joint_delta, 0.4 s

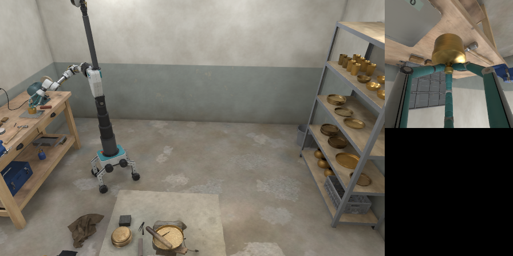R joints 37 72 -59 122 28 -46 -4, 635 -321 99, 74 14 -66, 17 91 38, 13, tips 0 -14 199, 12 7 199, -9 5 199. Torso joints 486. Base. Camera 474 2618 1360, -44 -72 -53, -85 52 0

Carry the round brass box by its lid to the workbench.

R588392479384605439391487t501512496i485485493m505498498 B500500500
